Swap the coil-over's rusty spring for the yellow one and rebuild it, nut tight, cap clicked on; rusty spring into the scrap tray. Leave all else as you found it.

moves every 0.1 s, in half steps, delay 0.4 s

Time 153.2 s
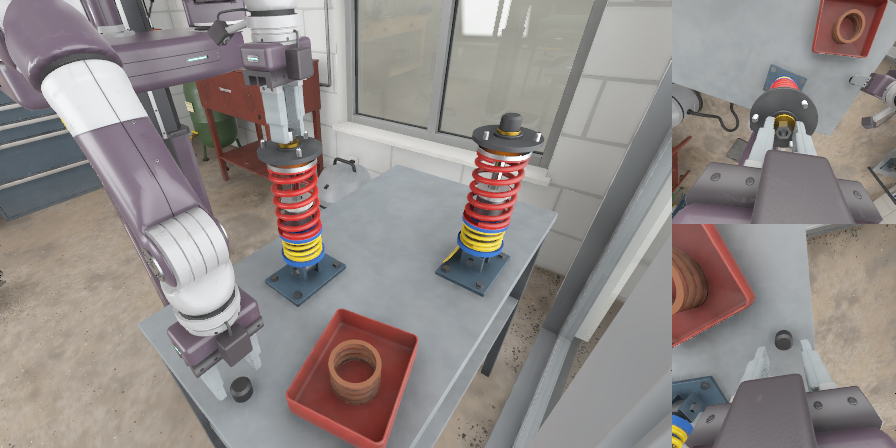C534 R460603314500600500433500426047e423496347 L478541376500600500458500409028e456432418

L499500503500390500500
L499500503500390500500
L499498503500404500472
L499498503500462500500
L499498503500528500500
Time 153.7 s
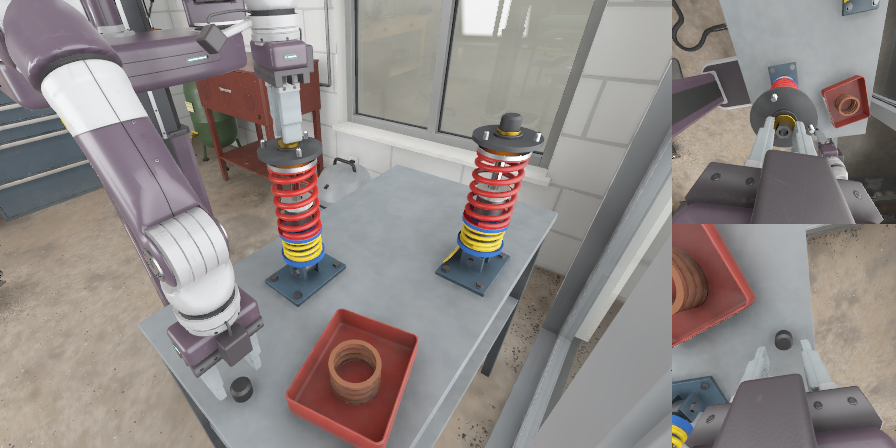C534 R460603314500600500433500426047e423496347 L478541376500600500557500418028e456432418

L498498501499576498500
L498498501499600498500
L499498503500608500500
L498498504500610500500
L498498504500610500500
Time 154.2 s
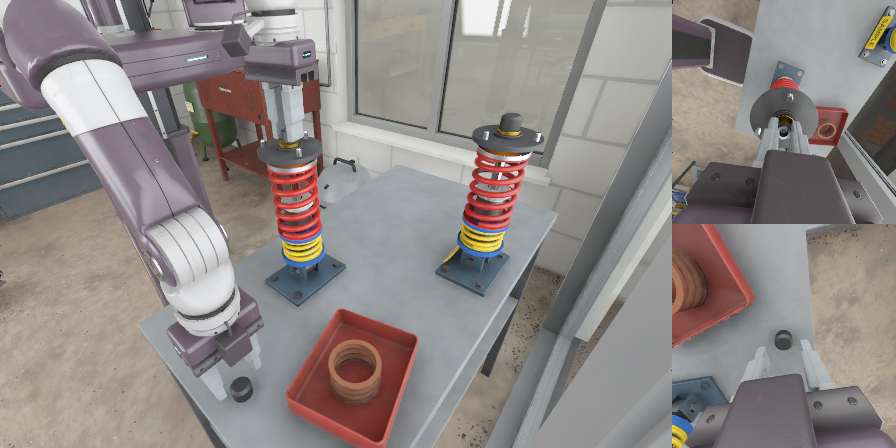C534 R460603314500600500433500426047e423496347 L478541377500600500580500440018e457432418

L498498504500610500500
L498498504500610500500
L498498504500610500500
L498498504500608500500
L498498504500608500500
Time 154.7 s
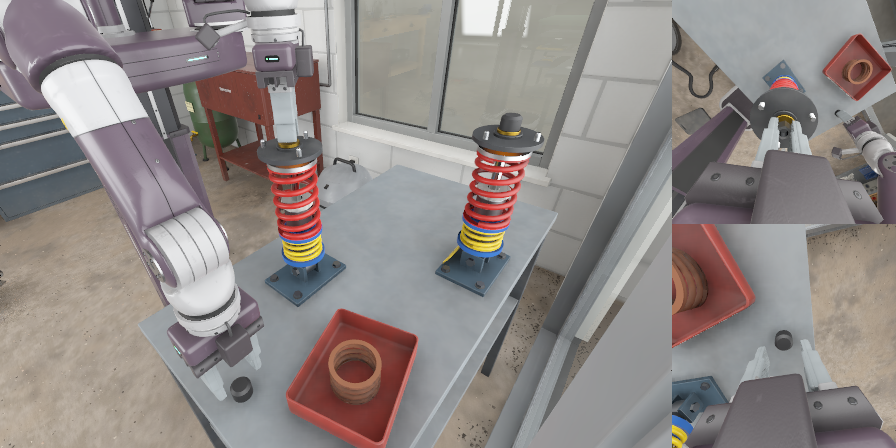C534 R460603314500600500433500426047e423496347 L478541377500600500490500400018e456431418

L498498504500610500500
L498498504500610500500
L498498504500610500500
L498498504500608500500
L499498503500608500500
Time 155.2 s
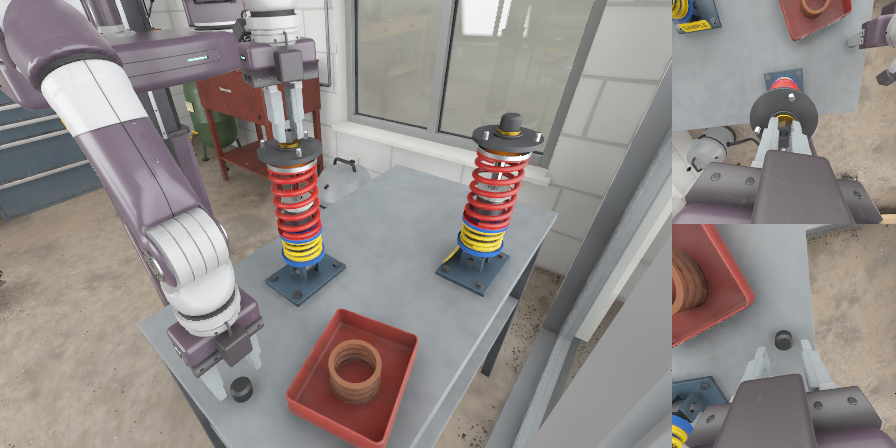C534 R460603314500600500433500426047e423496347 L478541376500600500409500458018e456432418

L499498503500610500500
L499498503500610500500
L499498503500608500500
L499498503500608500500
L499498503500610500500
